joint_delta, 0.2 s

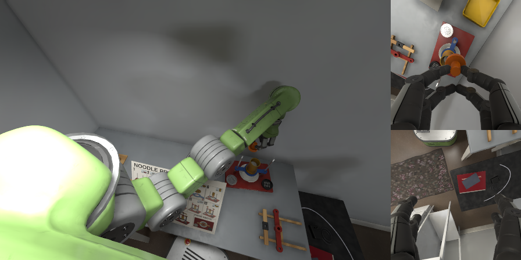R joints 71 -28 94 48 118 150 47, 205 -560 263, 0 0 -100, 100 1 0, 126, tips 18 -74 147, 18 74 147, -18 74 147, -18 -74 147. L joints -25 29 61 18 52 -137 -61, 583 -33 303, 0 0 -100, 74 67 0, 13, tips 18 13 146, 18 -15 146, -18 -6 143, -18 7 143. Torso joints 824. Base. Head 28 50. Camera 100 36 867, 56 30 -77, 47 -88 0

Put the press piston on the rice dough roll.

R500504498498501499501500m500500500r500500500 L488505459515474537487487t500492497i500512495m500503498r500496499 B500500500 E499500
